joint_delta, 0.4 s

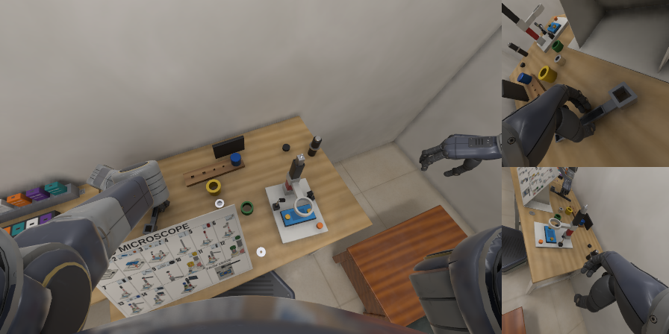R joints 81 70 -77 51 103 -91 -97, 406 -527 303, 0 0 -100, 44 90 0, 44, tips 15 17 124, 24 76 126, 6 76 125, -10 40 66, -21 39 59. L joints 11 46 97 37 -50 -78 -157, 390 369 25, 0 15 -99, 2 99 15, 29, tips 15 -25 124, 24 -69 125, 6 -68 125, -10 -40 66, -22 -39 60. Torso joints 829. Base. Head 0 60. Camera 100 -1 853, 49 0 -87, 0 -100 0

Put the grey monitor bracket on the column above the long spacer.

R499500500500500500501501t500500500r500500500l500500500 L529493487457495520511489t501491498i499505499m500505499r500500500l501500499 B500500500 E500500
